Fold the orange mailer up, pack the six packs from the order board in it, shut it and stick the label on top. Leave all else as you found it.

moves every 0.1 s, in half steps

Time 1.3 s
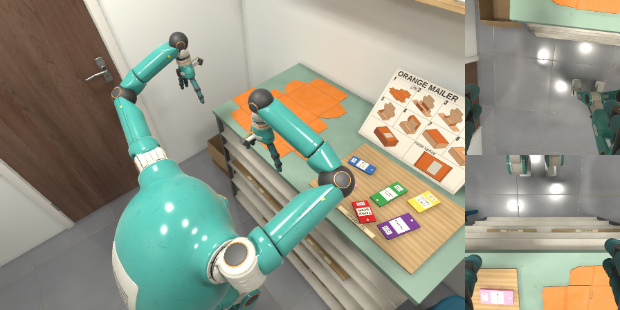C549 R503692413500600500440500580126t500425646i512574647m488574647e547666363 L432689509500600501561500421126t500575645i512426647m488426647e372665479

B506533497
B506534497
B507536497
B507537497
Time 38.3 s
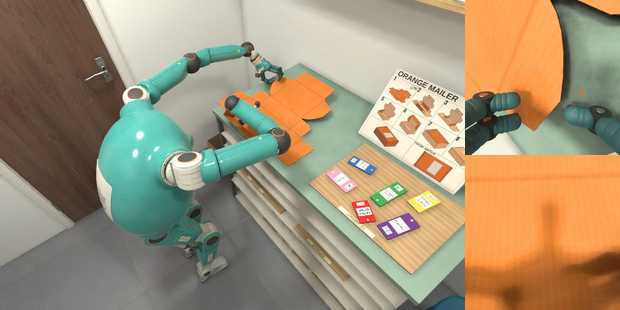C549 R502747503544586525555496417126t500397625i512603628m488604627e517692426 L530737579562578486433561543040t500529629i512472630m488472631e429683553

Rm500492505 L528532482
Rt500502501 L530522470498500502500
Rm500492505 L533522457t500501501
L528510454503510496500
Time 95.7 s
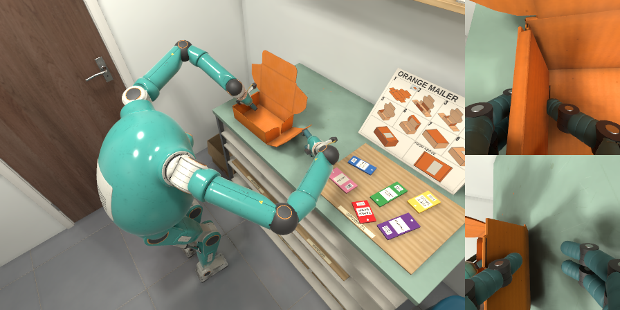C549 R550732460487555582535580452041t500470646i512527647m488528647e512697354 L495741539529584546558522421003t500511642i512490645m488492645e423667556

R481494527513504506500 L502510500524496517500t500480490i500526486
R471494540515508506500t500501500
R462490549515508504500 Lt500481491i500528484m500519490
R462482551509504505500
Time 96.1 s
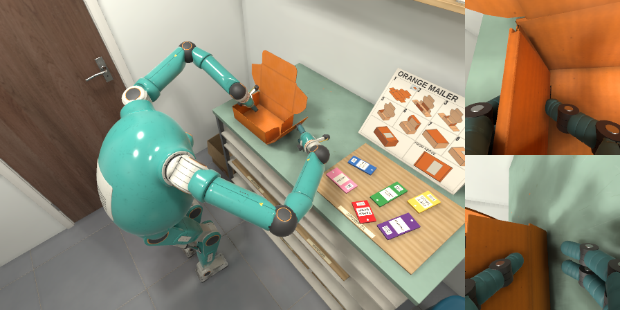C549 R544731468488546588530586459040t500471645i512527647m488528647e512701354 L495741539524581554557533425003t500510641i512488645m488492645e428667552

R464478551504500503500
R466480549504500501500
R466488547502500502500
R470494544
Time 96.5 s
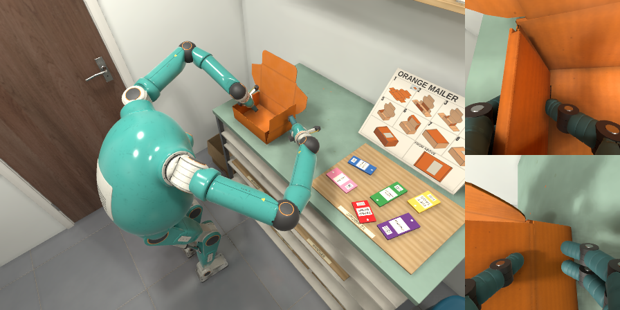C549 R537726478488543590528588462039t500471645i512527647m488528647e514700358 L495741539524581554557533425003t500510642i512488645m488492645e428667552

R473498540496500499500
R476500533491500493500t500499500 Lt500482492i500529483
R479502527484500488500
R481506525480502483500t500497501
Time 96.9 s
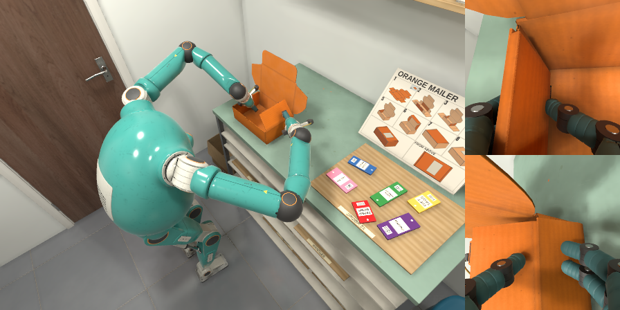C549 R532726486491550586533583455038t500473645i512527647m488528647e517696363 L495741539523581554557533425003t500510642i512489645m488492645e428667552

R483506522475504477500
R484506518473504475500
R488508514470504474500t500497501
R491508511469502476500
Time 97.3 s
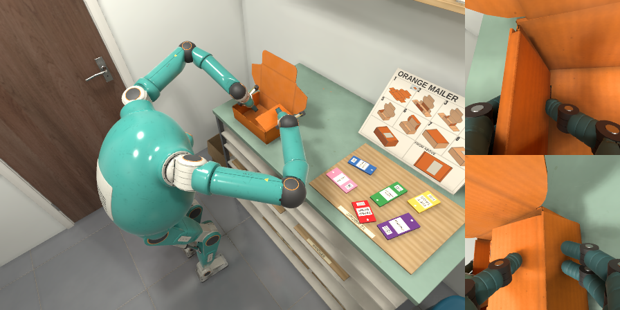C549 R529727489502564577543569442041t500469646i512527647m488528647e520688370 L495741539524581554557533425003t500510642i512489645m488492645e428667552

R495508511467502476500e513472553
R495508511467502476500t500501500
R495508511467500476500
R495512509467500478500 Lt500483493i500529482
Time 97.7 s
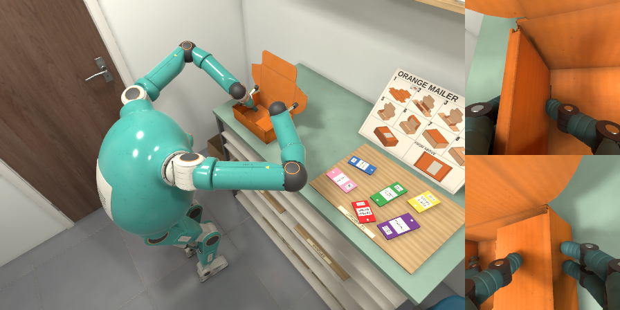C549 R528728490515578561553546428042t500469646i512527647m488529647e522683381 L495741539524581554557533425003t500510642i512489645m488492645e428667552

R495514509467502478500t500501500m500499499
R495520507465502478500
R495524507465500476500t500501500
R495524507465500478500t500501500
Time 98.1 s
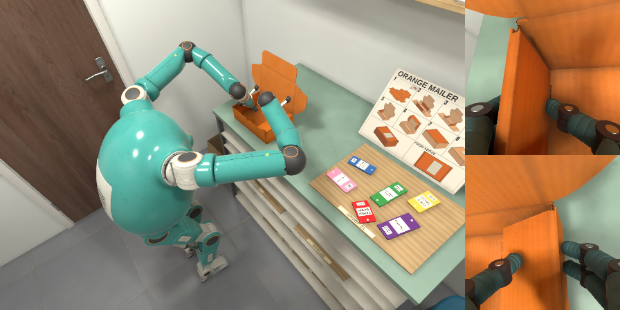C549 R527729491529586542558520421041t500470645i512527647m488529646e523679394 L495741539524581554557533425003t500510642i512489645m488492645e428667552

R499530504471500480500
R500540502481500482500m500498500
R502546500490500487500t500501501
R502544498 Lt500484494i500530481m500519489
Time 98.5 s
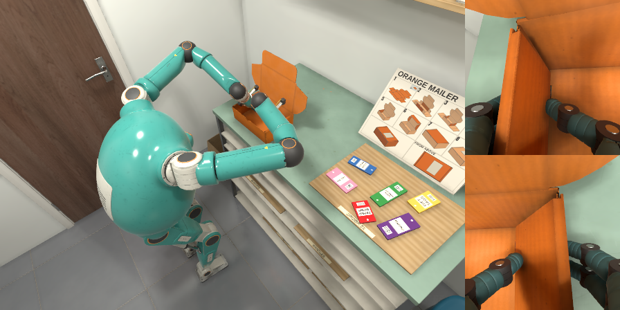C549 R527737492540587530559501419041t500471646i512528647m488528646e523681403 L495741539524581554557533425003t500510642i512489645m488492645e428667552

R502534498498502498500t500501500m500498500
R502520498
hold
R502504500
hold
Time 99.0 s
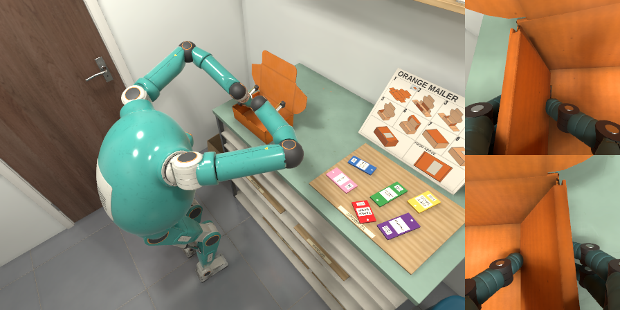C549 R527740491541587529558500419040t500471646i512528647m488528646e523683403 L495741539524581554557533425003t500510642i512489645m488492645e428667552

R502504500i500495500m500500501
R504504497
R505504495i500498500
R505504495t500513496i500492497m500490497
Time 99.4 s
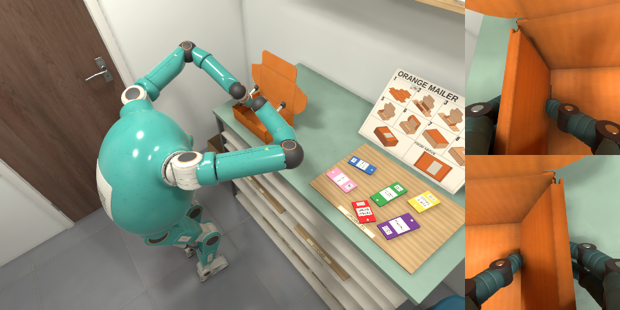C549 R528740491541587529558500419039t500471646i512525647m488528647e523683402 L495741539524581554557533425003t500510642i512489645m488492645e428667552

R505502495t500525491i500483494m500481494 Li500531480m500520489
R505502495t500533485i500477491m500475490
R504500497t500524489i500479492m500480492
Rt500518493i500479492m500480493
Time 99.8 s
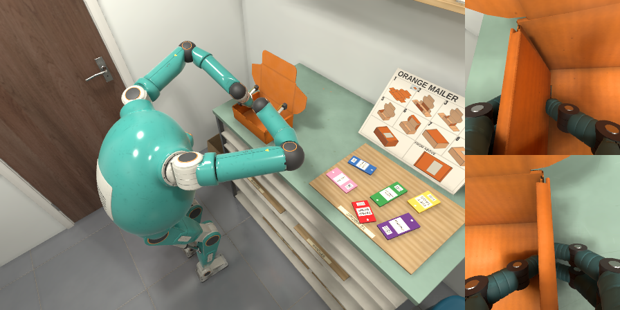C549 R529741489541587529558500419004t500493638i512514643m488514643e523683401 L495741539523581554557533425003t500510642i512489645m488492645e428667552

Rt500510497i500481493m500482494 Lt500485495
Rt500512496i500480492m500481493
Rt500514494i500478491m500479491
Rt500516493i500477490m500478490
Rt500516492
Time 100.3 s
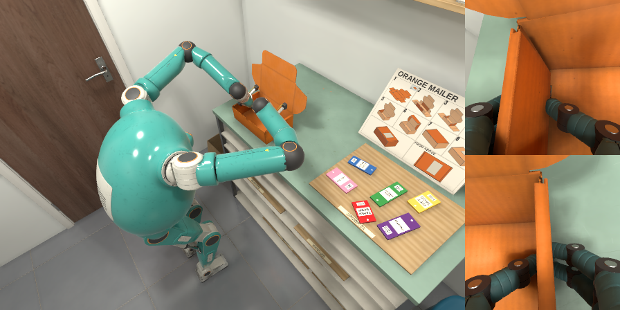C549 R529741489541587529558499419003t500492641i512513645m488513645e523683401 L495741539524581554557533425003t500510642i512489645m488492645e428666552

Ri500477489
R497502506m500478489 Li500531479
R497504506
R497508506
R497510506500498500500
R497512506
hold
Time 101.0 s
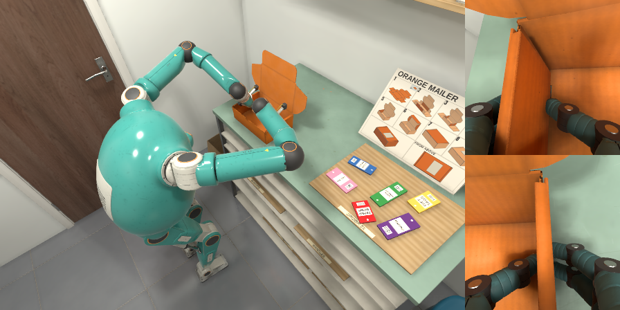C549 R529741489542586529558499419003t500493641i512513645m488513645e523683401 L495741539524581554557533425003t500510642i512489645m488492645e428667552

R497508506 Li500532478m500520488
R497506506
R499504506t500515493i500476488m500477489
hold
R497504506
R497504506
hold
R497500506 L500506502498500500500
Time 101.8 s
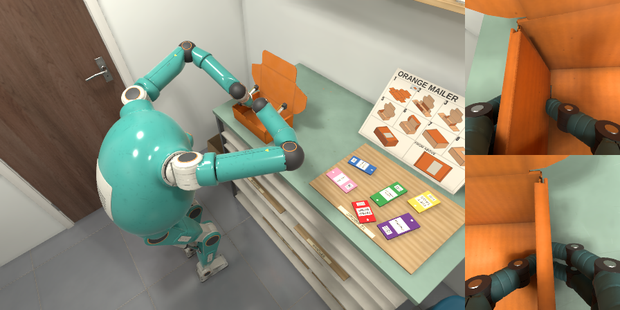C549 R529741489541586528558499419003t500492641i512512645m488512645e523683401 L495741539524581554557533425003t500510642i512489645m488492645e428667552

R497494506 L500500502489502493500
R497486506 L500492502482502488500
R497480506 L500486502478502485500
R499476504502500500500 L502480500476504483500
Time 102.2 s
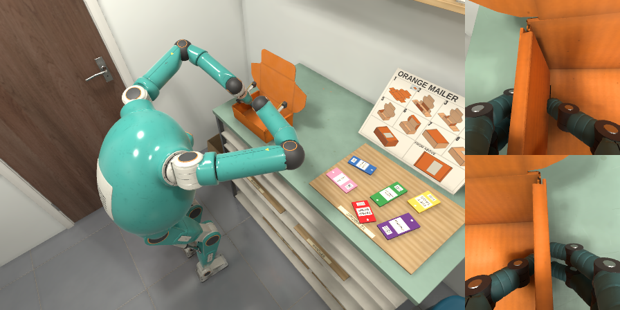C549 R529739489541587528558499419003t500492642i512512645m488512645e523682401 L495740540529584545559522422003t500511643i512490645m488492645e421666557

R499476504 L504476497474504483500t500483493
R499474504500502500500e500480502 L508472499478504487500
R501468506500504502500e499476506 L516468502487506490500t500481491i500528480e477486509
R503472506 L518472500493506495500
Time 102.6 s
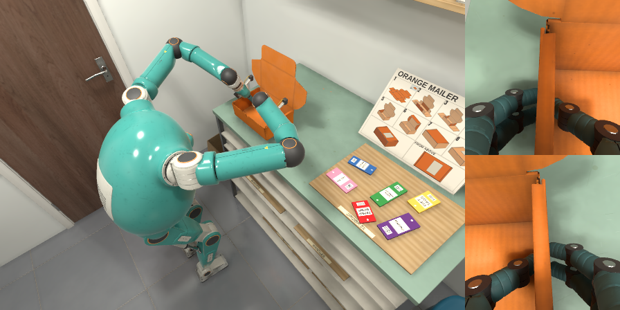C549 R530733489542587528557499418003t500491642i512512645m488512645e523678401 L496734541540587530558501418003t500513644i512492643m488492644e412665562

R501484504 L512482496
R497496504502500500500
hold
hold
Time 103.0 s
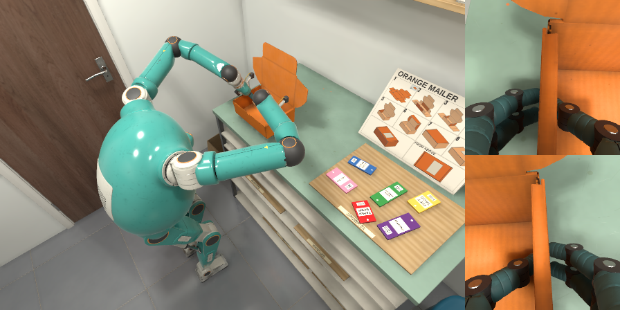C549 R530731489542587527556499417003t500491642i512512645m488512645e523677401 L497732541540587528557500418003t500513644i512492643m488492644e412664562

B500499500
B500497501
Ri500477487m500477487 B501493503
R497498504 B501489505
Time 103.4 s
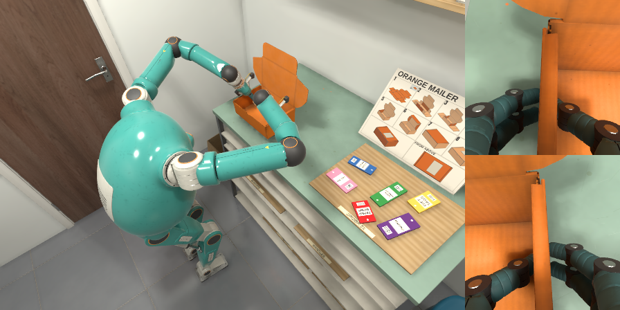C549 R531731488542586528556499417003t500491642i512512645m488512645e524677400 L498732540540587528557500418003t500513644i512492643m488492644e412664561

Rt500515493 Li500527482 B501485506
B501482507
B502479509
B502476510
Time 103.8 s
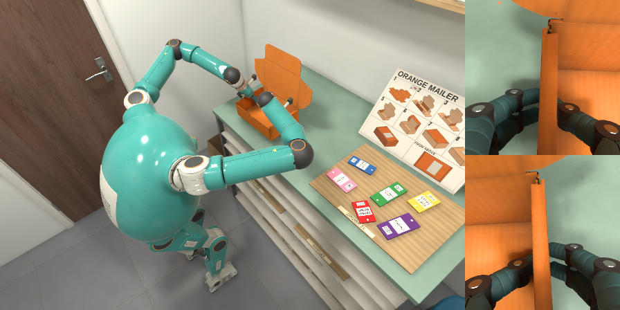C549 R534731486541587529558499418003t500491642i512512645m488512645e530677397 L500732537540587529559500419003t500513644i512492643m488492644e414664556

B502473511
B502471513
L505496493 B503468514
B503466514
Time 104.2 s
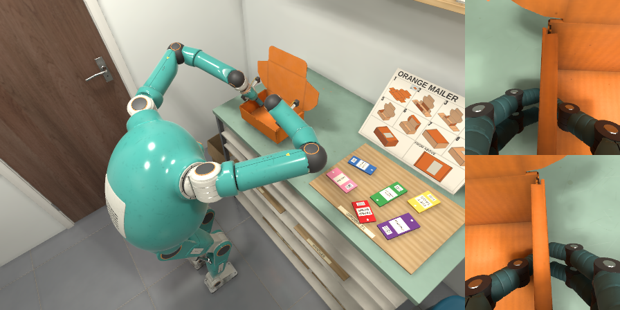C549 R541731481540587530561499421003t500491642i512512645m488512645e539677393 L505732530538587531562500422003t500513644i512492643m488492644e417664547

B503465515
B503463516
B503462516
B503461516
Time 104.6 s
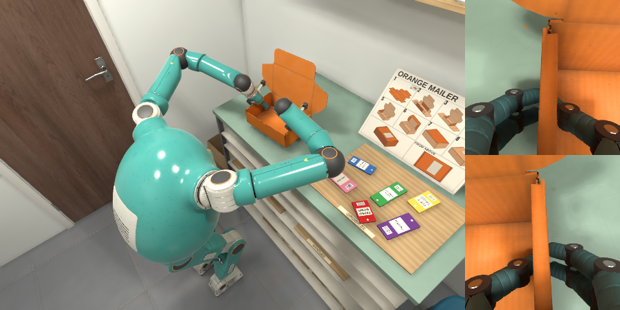C549 R548731476539587532564499423003t500491642i512512645m488512645e550677387 L509732524537587532566500424003t500513644i512492643m488492644e422664535

B504461516
Lt500480490i500526483 B504461517
B503461517
B503461516
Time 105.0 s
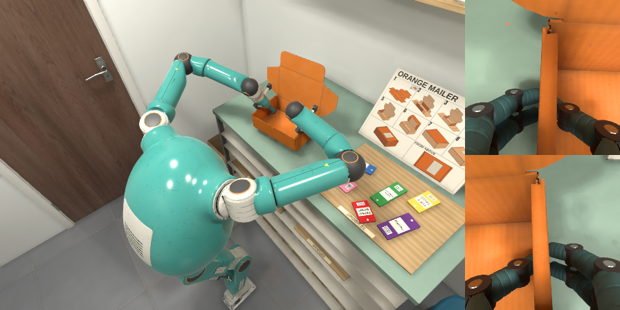C549 R558731470537587534569499427003t500491642i512512645m488512645e563677382 L516733516535587534570500428003t500512644i512492643m488492644e428664524

B503463515
B503464515
Rt500514494i500476487 B503466514
B503468514
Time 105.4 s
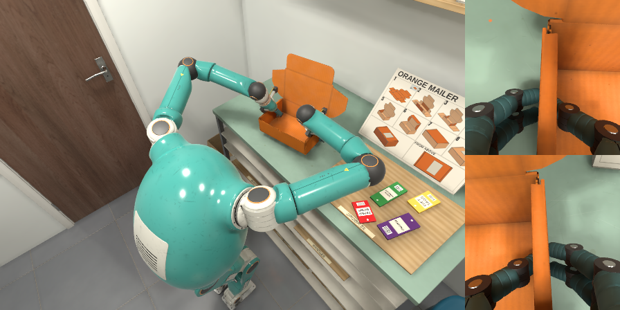C549 R566731465535587536572499430004t500491642i512511645m488512645e575677378 L523732509534587536573500431003t500512644i512492643m488492644e434664513

B503470513
B502473512
B502476510
B502479509
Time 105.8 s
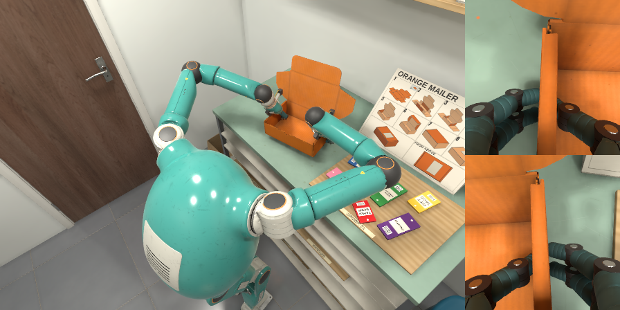C549 R572731462534587537574499433004t500491642i512511645m488512645e585677375 L527732505532587537575500434003t500512644i512492643m488492644e438664505

B501482507
B501485506
B501489505
Rm500476486 B501492503
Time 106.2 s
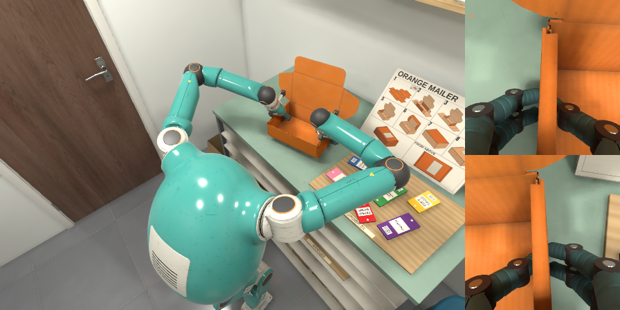C549 R575731460533587537575500434004t500491642i512511645m488512645e590677373 L529732502532587538576500435003t500512644i512492643m488492644e441664501

hold
hold
hold
Li500525484
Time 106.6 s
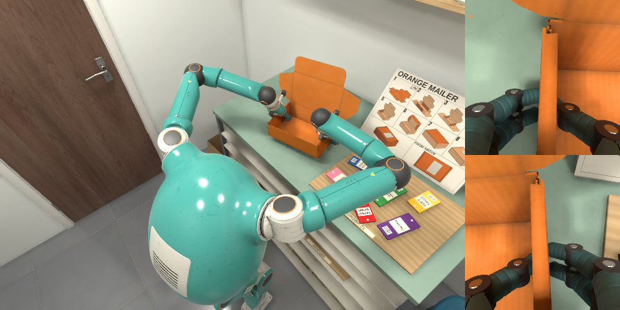C549 R575731460533587537575499434003t500491642i512511645m488512645e591677373 L530732502532587538576500435003t500512644i512492643m488492644e442664500

hold
hold
hold
R493498505 L505498495
R493508505 L505508493502502498500
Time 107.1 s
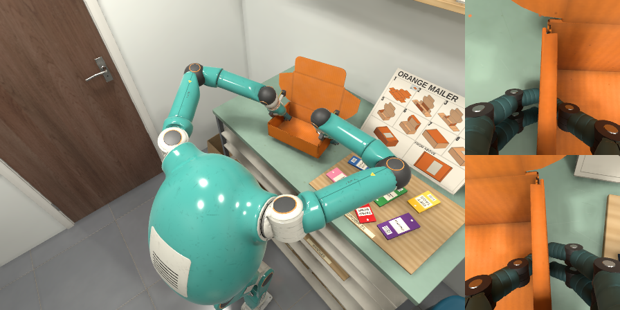C549 R575731460533587537575499434003t500491642i512511645m488512645e591677373 L530733502532587538576500435003t500512644i512492643m488492644e442664500

R490520503 L505518491
R490528503 L507524491
R488530504500498502500 L509526491500502498500
R488528504 L509526489
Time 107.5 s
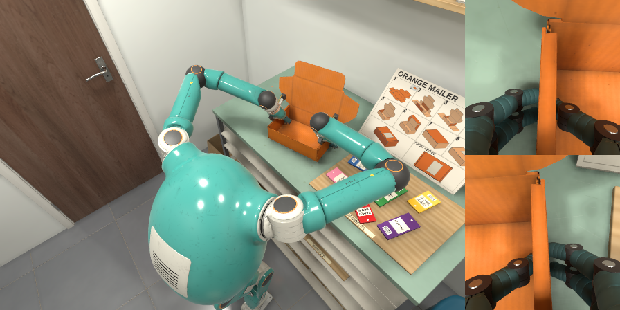C549 R575737460533587537575499434003t500491642i512512645m488512645e591680373 L530738502532587538576501435003t500512644i512492643m488492644e443667501

R489524506 L509522489
R487514506502496502500 L507512489
hold
Rt500513495i500475486 L507504491
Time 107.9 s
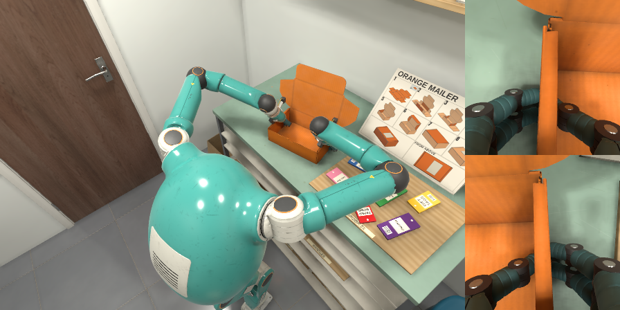C549 R575740459533587537576499435003t500491642i512512645m488512645e591682373 L530741502532586539576501435003t500512644i512492643m488492644e443669501

hold
Rt500510496i500481490m500481490 Lt500485493i500520489m500516492
Rt500503498i500493497m500493497 Lt500495498i500507497m500506498
Rt500499500i500501500m500501500 Lt500501500i500499500m500499500
Rt500497500i500501500m500501500 Lt500502500i500499500m500498500
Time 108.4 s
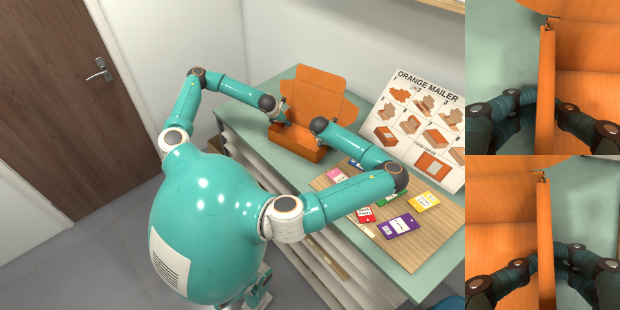C549 R574740460533587538576500435008t500491642i512516646m488516646e591682373 L530741501533586539576500435007t500512644i512488644m488489644e443669501

Rt500496500i500501499m500501499 Lt500504500i500499499m500498500
R495500505t500495500i500501499m500501499 Lt500505500i500499499m500498500
Rt500485502i500510500m500511500 Lt500513501i500487501m500486501
Rt500482502i500515500m500515500 Lt500515502i500481502m500480502
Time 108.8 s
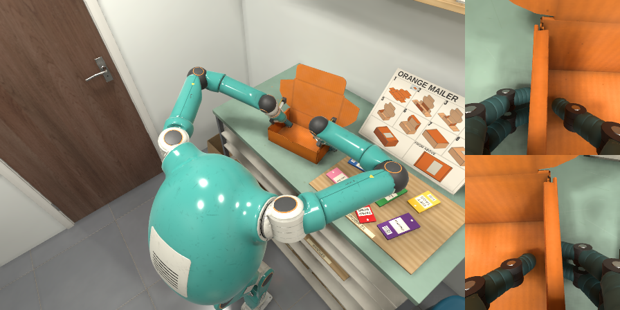C549 R573740460532587538576500435019t500485643i512521646m488520645e591682373 L531741501533586538575500434017t500519644i512484644m488485644e444669501

Rt500485502i500515500m500516500 Li500481502m500478502
Rt500491501i500507500m500506500 L498502502500500500500t500507500i500492501m500479502
Rt500496501i500500501m500500501 Lt500503500m500482502
Rm500497501 L499504504t500502500m500485502
